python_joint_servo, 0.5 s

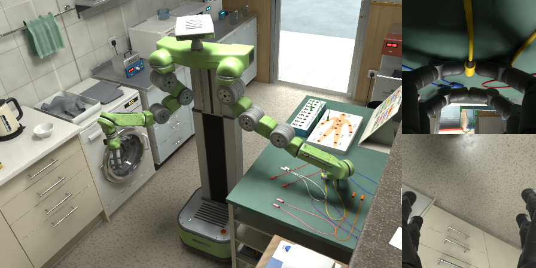R joints 26 -37 96 54 115 155 60, 397 -342 912, -2 3 -100, 87 48 0, 126, tips 18 -74 147, 18 74 147, -18 74 147, -18 -74 147. L joints 83 41 20 19 6 -124 70, -11 709 813, -63 -22 -75, 34 -94 -1, 10, tips 18 13 130, 18 -12 130, -18 -7 131, -18 7 131. Torso joints 677. Base. Camera 1479 874 2111, -69 -43 -57, -47 88 -9
right.servo_j([0.445, -0.643, 1.678, 0.951, 2.009, 2.709, 1.044])
right.gripper.move(0.126)
right.move_thumb(0.018, -0.074, 0.147)
right.move_index(0.018, 0.074, 0.147)
right.move_middle(-0.018, 0.074, 0.147)
right.move_ring(-0.018, -0.074, 0.147)
left.servo_j([1.454, 0.721, 0.351, 0.331, 0.100, -2.158, 1.219])
left.gripper.move(0.010)
left.move_thumb(0.018, 0.013, 0.130)
left.move_index(0.018, -0.012, 0.130)
left.move_middle(-0.018, -0.007, 0.131)
left.move_ring(-0.018, 0.007, 0.131)
torso.move(0.677)
base.move(0.000, 0.000, 0.000)

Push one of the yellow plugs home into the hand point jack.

right.servo_j([0.447, -0.642, 1.677, 0.950, 2.010, 2.708, 1.043])
left.servo_j([1.453, 0.689, 0.405, 0.338, 0.121, -2.199, 1.225])
left.gripper.move(0.000)
left.move_thumb(0.018, 0.003, 0.125)
left.move_index(0.018, 0.003, 0.122)
left.move_middle(-0.018, 0.006, 0.122)
left.move_ring(-0.018, -0.007, 0.122)
